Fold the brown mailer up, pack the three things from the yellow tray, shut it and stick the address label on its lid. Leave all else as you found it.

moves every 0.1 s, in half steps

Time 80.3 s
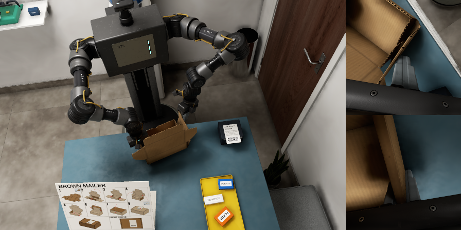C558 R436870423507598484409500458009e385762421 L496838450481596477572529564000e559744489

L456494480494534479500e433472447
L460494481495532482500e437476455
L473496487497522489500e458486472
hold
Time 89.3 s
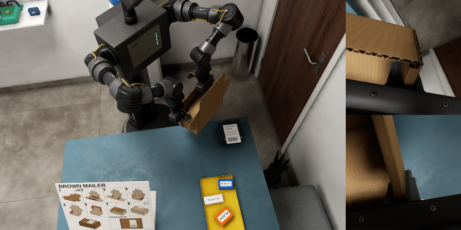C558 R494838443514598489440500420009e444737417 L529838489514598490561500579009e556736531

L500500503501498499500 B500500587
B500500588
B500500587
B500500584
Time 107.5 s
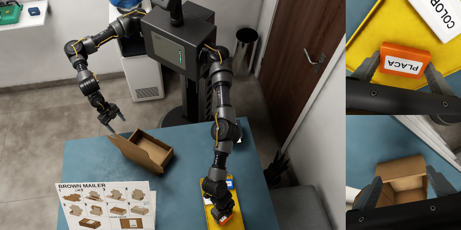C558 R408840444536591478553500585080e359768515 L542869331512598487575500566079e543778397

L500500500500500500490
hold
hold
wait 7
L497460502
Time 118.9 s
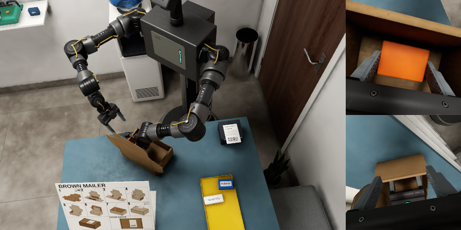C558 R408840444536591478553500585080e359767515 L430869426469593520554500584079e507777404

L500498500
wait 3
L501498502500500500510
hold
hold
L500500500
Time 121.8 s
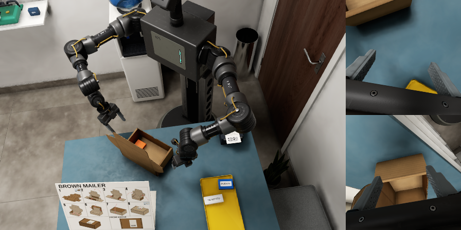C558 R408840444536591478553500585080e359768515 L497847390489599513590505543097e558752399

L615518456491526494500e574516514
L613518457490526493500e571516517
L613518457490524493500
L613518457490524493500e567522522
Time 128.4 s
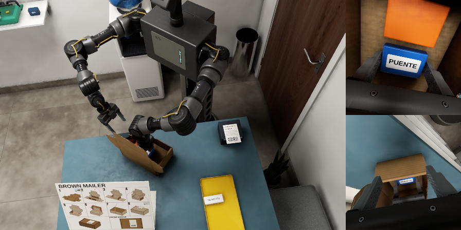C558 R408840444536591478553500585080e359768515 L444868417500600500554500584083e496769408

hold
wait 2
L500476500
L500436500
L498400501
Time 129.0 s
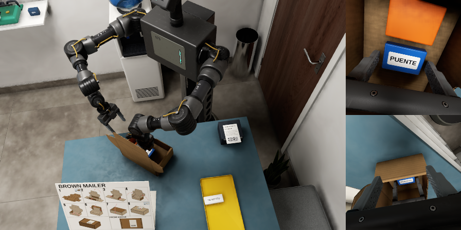C558 R408840444536591478553500585080e359768515 L444863417500600500554500584084e497766407

L500388503
L501410502e507432502
L502452499e501456504
L519486488499512498478
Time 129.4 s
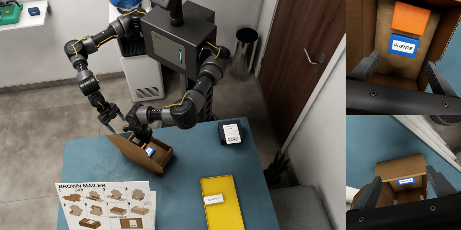C558 R408840444536591478553500585080e359767515 L444846417500600499554501584084e499754407

L551500471497534500500
L581498454496554501500
L593496447496562501500
L593494447494562499500
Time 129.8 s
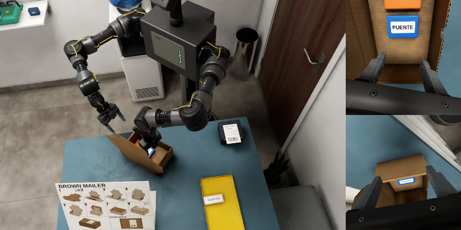C558 R407840444536591478553500585080e359768515 L454846411499600498573502568062e512751402

L590496449494560499500
L588496451493560500500e594478484
L590496449494562502500
L591496448494562502500
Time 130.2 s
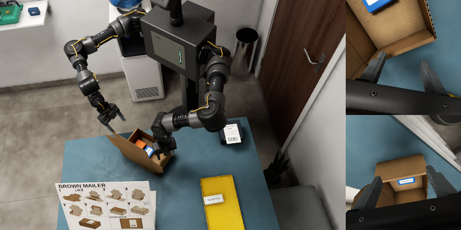C558 R408840444536591478553500585080e359767515 L472845401497600494594505533062e530747399

L593496447496562501500
L590496447494562499500
L588498448493562500500e606514505
L583504444493562500500e599520508
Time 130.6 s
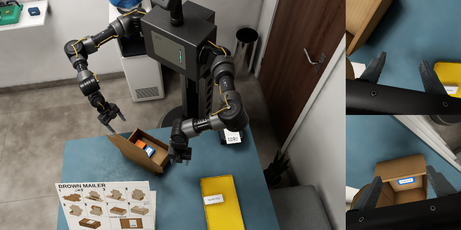C558 R408840444536591478553500585080e359767515 L491845389493599492599506486062e550748399

L577512436493560500500
L571518428494562499500e571524511
L572520426494562499500e567530512
L572520426494562502500
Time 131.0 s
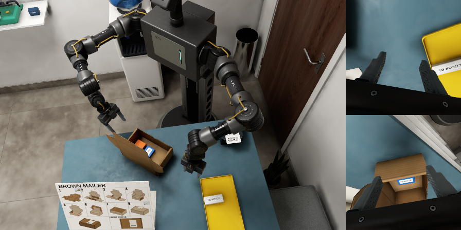C558 R408840444536591478553500585080e359768515 L506848376489599492585505447062e565753401

L573520427494562502500
L573520427493562500500e540526510
L573520427493562500500e528522507
L572520426493562500500e515520504
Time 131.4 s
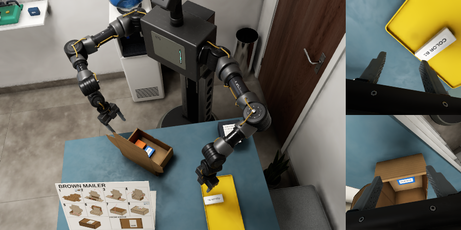C558 R408840444536591478553500585080e359767515 L520851362485599494557503418062e573758403

L572522426493562500500e502520499
L555516443493550500500
L531508469496528501500
hold
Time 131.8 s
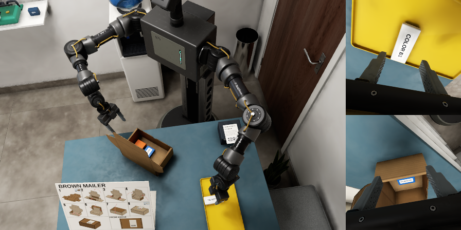C558 R408840444536591478553500585080e359767515 L531855351483598495528500404062e573761403

hold
hold
L495534504500512500500
L495566506500522500500e482542496
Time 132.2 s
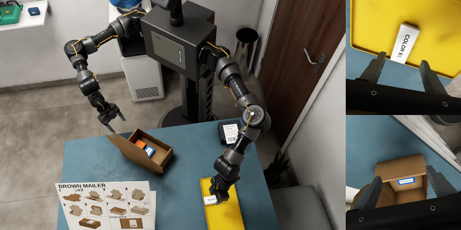C558 R408840444536591478553500585080e359767515 L531856351483598496525500403062e572761402

L496580505500520500500e481552492
L498562501500508500500
L500536500
hold
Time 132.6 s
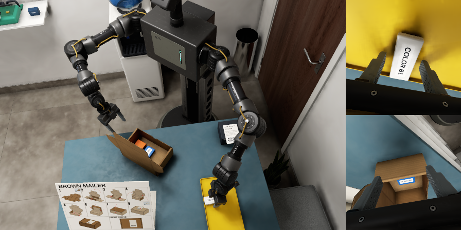C558 R408840444536591478553500585080e359767515 L531869351483598498516501401062e569769401

hold
L500498503500500500460
L500500500500500500460
L500500500500500500460
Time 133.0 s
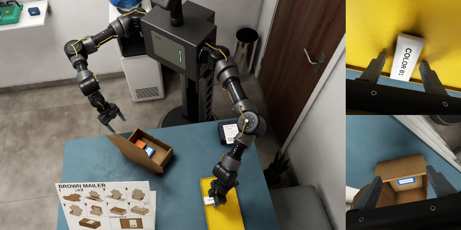C558 R408840444536591478553500585080e359767515 L531869352483598498516500401062e569769401

hold
hold
L500498500500500500460
L500500500500500500460
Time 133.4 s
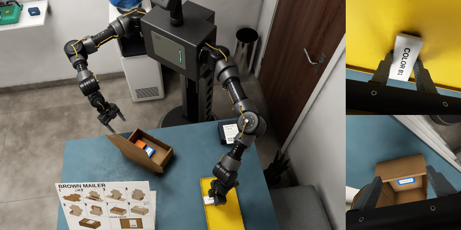C558 R408840444536591478553500585080e359767515 L531869352483598497516500401039e569769401

hold
hold
hold
L496460505500498500500
L488424514500494500500
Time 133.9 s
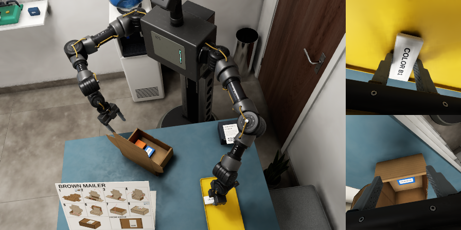C558 R408840444536591478553500585080e359767515 L531868352483598498516500401039e570768401

L462418536500482500500
L438444564500472500500
L422464579500466500500
L419470582500466500500
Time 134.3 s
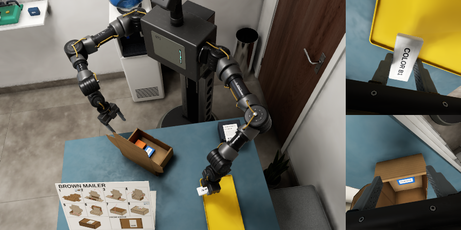C558 R408840444536591478553500585080e359767515 L521855362483598494532500405039e575763403

L419470582502464499500
L417468583503464500500e469482489
L417468583501464502500e452478486
L419468582500464500500
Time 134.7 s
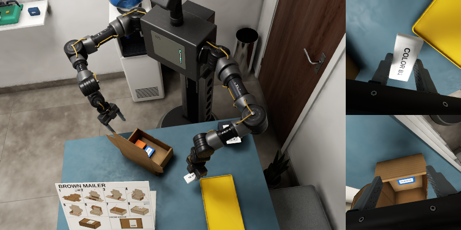C558 R408840444536591478553500585080e359767515 L507850376485598491551500414039e569760401

L418478580500466500500
L411482575502470499500
L408496570502474499500
L402500569500476500500
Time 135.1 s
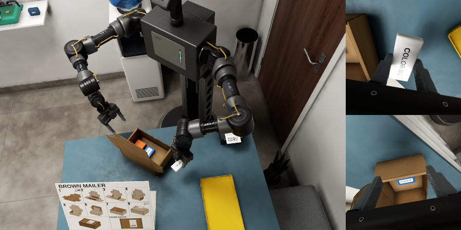C558 R408840444536591478553500585080e359768515 L488845392488598488570500429039e553758398

L402504569501478502500
L402502569501478502500e378490502
L404502568500478500500e368476512
L408508565500478500500e373480518
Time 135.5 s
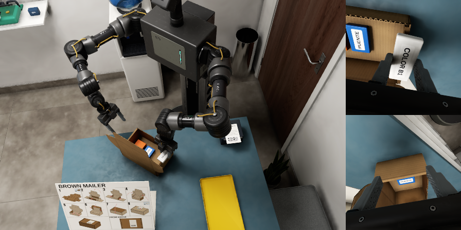C558 R408840444536591478553500585080e359767515 L469846406489598486580500440039e529756398

L435538544500486500500e411514515
L467572523500492500500e452550506
Re499498498 L494594505e478566501
L502594499e491576502
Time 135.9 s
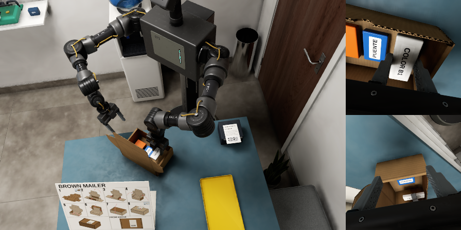C558 R407840444536591478553500585080e359767515 L460855412491599485584499446039e516762400

L504578499
L503552500
L500524500
L500510500
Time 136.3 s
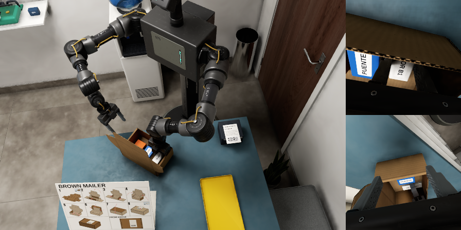C558 R408840444536591478553500585080e359767515 L460869411491598485584500446039e516772400

hold
hold
hold
hold
